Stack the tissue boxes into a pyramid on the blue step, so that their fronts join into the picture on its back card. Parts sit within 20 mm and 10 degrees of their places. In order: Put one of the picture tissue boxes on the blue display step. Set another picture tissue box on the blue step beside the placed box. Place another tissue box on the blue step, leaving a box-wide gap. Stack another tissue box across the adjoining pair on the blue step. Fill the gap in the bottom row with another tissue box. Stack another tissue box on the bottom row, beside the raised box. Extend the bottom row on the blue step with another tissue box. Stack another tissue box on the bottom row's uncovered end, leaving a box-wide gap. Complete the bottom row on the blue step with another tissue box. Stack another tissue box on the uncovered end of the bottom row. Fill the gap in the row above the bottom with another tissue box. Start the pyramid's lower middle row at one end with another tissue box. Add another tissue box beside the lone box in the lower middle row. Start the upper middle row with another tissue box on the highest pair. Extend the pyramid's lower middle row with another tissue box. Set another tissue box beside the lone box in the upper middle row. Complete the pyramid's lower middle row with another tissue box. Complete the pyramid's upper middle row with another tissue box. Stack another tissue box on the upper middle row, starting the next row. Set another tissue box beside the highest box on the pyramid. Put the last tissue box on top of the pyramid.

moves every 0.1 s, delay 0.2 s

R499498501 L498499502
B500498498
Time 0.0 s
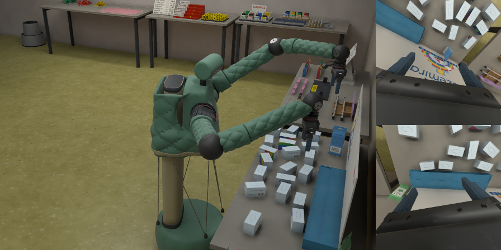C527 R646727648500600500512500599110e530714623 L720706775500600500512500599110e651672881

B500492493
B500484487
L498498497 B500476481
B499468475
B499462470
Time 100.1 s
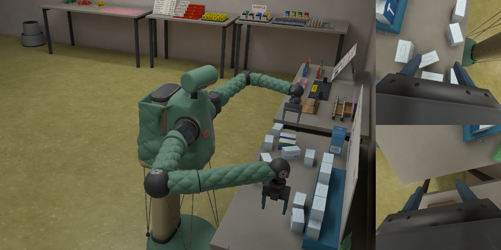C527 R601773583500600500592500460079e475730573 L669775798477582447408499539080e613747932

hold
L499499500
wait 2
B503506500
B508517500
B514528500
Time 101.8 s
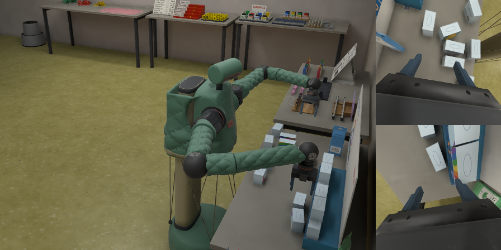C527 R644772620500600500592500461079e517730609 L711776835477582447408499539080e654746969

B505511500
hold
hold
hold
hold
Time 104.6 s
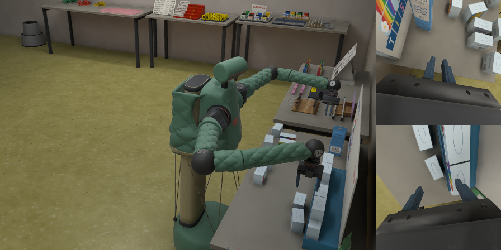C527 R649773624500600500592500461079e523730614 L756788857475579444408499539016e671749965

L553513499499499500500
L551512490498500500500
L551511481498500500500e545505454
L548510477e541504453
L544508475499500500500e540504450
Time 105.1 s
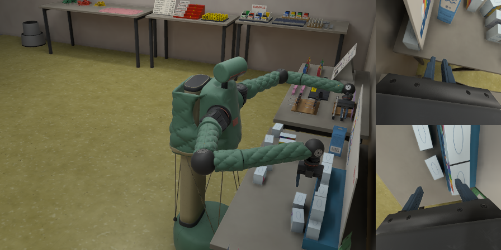C527 R649773624500600500592500461079e522730614 L785796857474576441408499539016e689751949

L540509473498500500500
L531508472
L521508471
L508506470
L498506472
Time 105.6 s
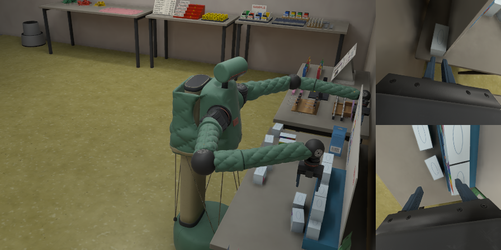C527 R649773624500600500592500461079e522730614 L806802844473574439408499539016e705754928

L493505475
L492503479
L493502484499500500500
L495501489
L497500495
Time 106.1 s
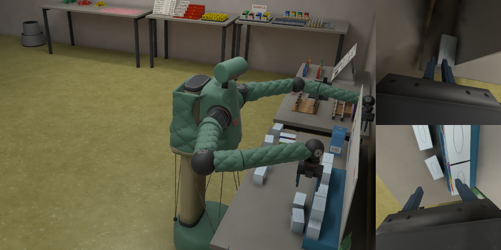C527 R648773624500600500592500461079e522730614 L804805830474575439408500539016e707755924

hold
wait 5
L499498501
hold
hold
L499499501
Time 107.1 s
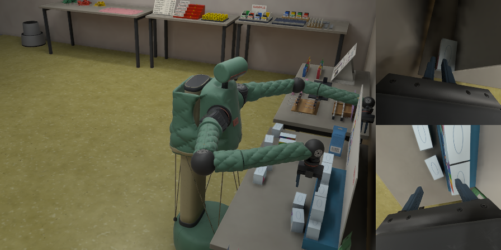C527 R648773624500600500592500461079e522730614 L804805828474574438408500539016e707756924

L493500500
L481502499
L475504499e492500512
L478507499
L485509499
L492511500500500500500
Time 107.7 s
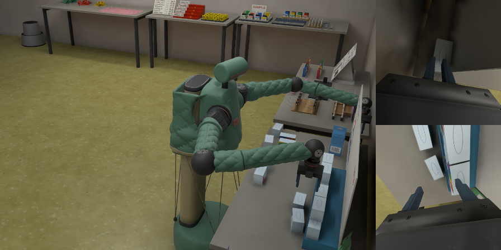C527 R648773624500600500592500461079e522730614 L797807828474574438408500539016e703755930

L498510500
L499508500
L499506500
L499503501
hold
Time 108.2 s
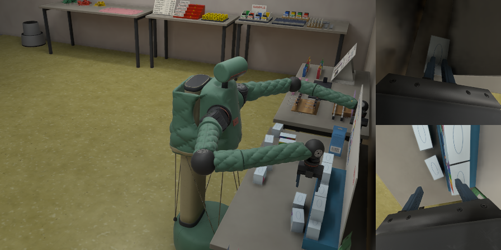C527 R649773624500600500592500461079e522730614 L794813827474574438408500539016e702758931

L499499501
hold
hold
L499500500
L499501500
L499498501
L499498501
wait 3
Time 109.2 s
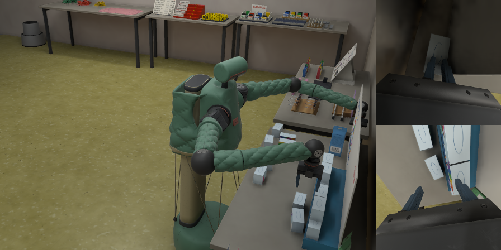C527 R648773624500600500592500461079e522730614 L794814827474574438408500539016e702758931

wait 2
L500499500
L502500500
L504500500
L505500500
L505499500
L505499500
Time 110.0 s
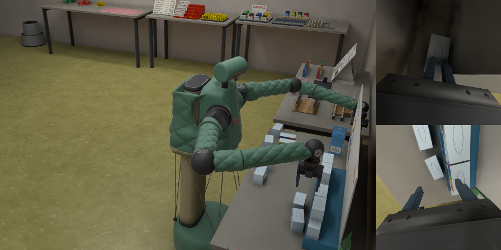C527 R648773624500600500592500461079e522730614 L796814827474574438408500539016e703758929

L505499500
L505499499
L505499499
L505499500
L505499501
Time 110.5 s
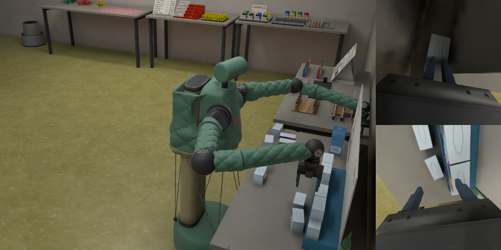C527 R648773624500600500592500461079e522730614 L799814827474574438408500539016e705758927

L504499500
L504499499
L505500500
L505500500
L505499500
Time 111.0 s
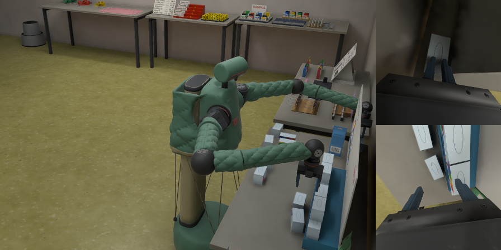C527 R648773624500600500592500461079e522730614 L802814826474574438408500539016e706759924

L505499500
L504499500
hold
hold
hold
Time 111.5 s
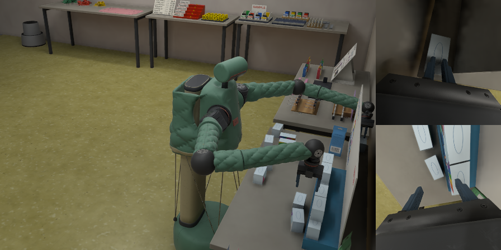C527 R648773624500600500592500461079e522730614 L804814826474574438408500539016e708759922

L499493500502500499540
L498487498505500498540
L497486494510500496540
L497489492514499494540
L497492490517499493530
L497496491516499493500e510481484
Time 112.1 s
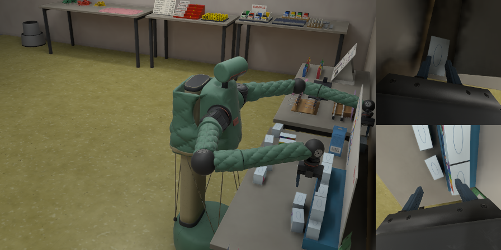C527 R648773624500600500592500461079e522730614 L804810824478583449408500539056e708754921

L498498494511500495500e508488485
hold
hold
hold
hold
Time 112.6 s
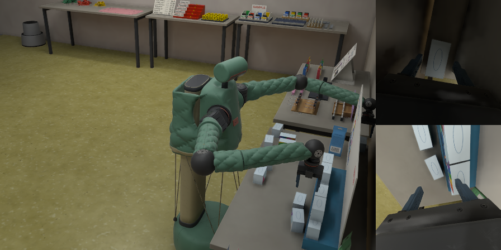C527 R648773624500600500592500461079e522730614 L803809821485592463408500538076e710748919

hold
L498505501
L498512501
L499520501
L499525501
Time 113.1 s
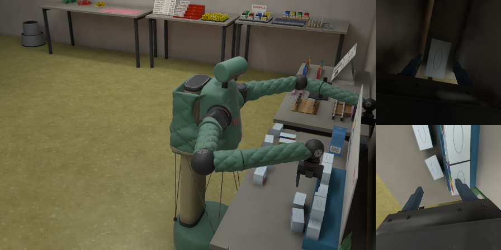C527 R648773624500600500592500461079e522730614 L803811821485591463408500538076e710749919

L499527501
L499523501
L499517501
L499510501
L499504500
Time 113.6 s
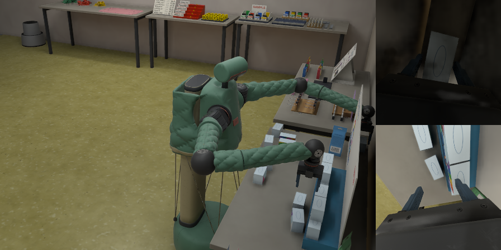C527 R648773624500600500592500461079e522730614 L803824821485591463408500538076e710754918

hold
hold
L499499501
L499499501500500500477
hold
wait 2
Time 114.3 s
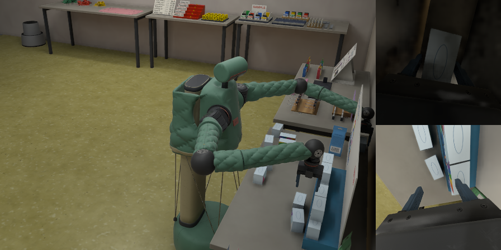C527 R648773624500600500592500461079e522730614 L803826821485591463408500538066e710755917

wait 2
L499496501
L500493502
L501488504
L501485507
L504482514e501494497
